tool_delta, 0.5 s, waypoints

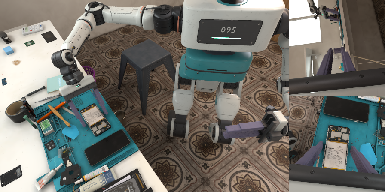R -255 619 466, 27 88 -38, -81 0 -58, 89. L 246 588 352, -100 0 -8, 0 100 0, 26. Camera 640, -6 73 68, 100 8 0

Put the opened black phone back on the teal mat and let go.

R510499466 L500500500500500500500
